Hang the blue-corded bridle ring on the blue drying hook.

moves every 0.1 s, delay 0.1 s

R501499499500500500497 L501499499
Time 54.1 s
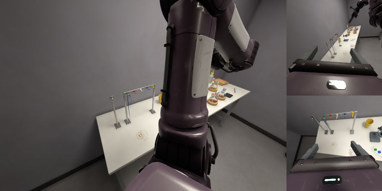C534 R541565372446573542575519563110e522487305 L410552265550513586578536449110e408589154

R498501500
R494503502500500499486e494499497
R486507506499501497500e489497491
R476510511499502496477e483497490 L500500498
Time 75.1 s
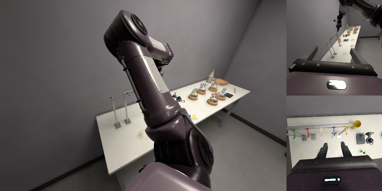C534 R516589416489590542587488548044e491505322 L411552265550513586578536449110e408589153

done
